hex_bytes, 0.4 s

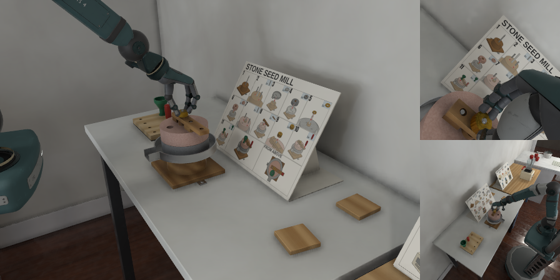R -97 385 1050, 4 100 4, 87 -6 49, 19, tips 9 29 123, 25 63 125, 7 63 125. Base. Camera 579, -2 42 91, 100 5 0

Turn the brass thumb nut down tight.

7F57FE8027C199FA39F3281C7F5807800800800800800800800800800
